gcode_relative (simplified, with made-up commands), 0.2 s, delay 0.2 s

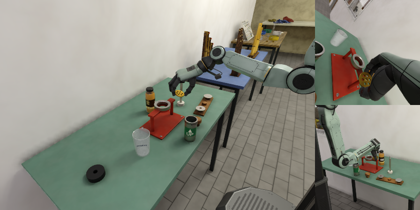R 597 121 978, 31 6 -95, 58 78 24, 48, tips 20 21 148, 31 88 150, 8 88 150, -14 52 67. Camera 94 780 1401, 61 -60 -52, -71 -70 -3

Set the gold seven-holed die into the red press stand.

G91 G1 X6.7 Y27.0 Z4.1 A-1.5 B5.6 C5.1 S33.3
